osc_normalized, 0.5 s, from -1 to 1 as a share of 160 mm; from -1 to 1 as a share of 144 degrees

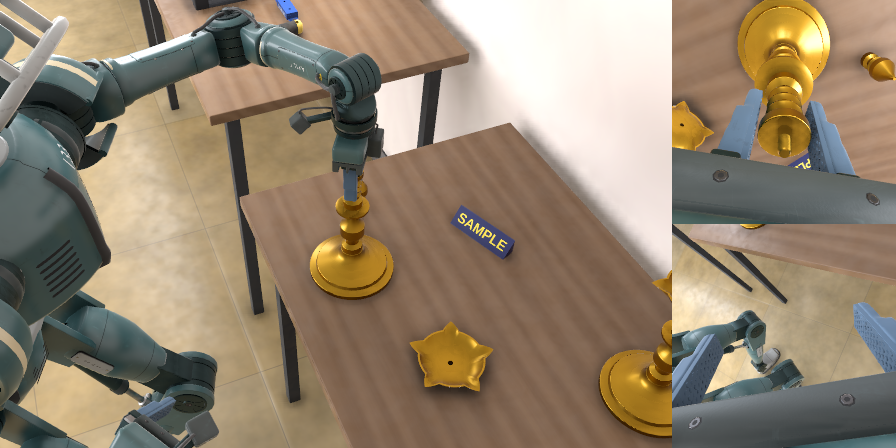R 345 -270 277, 23 70 -67, 84 -49 -23, 110. L 502 220 211, 0 0 -100, 17 99 0, 37. Base. Camera 507 -647 1032, -3 69 -73, 100 4 0

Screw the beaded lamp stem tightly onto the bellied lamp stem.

[0.000, 0.000, 0.000, 0.000, 0.000, 0.000, -1.00, -0.001, -0.003, -0.004, 0.000, -0.006, 0.442, 0.27, 0.000, 0.000, 0.000]
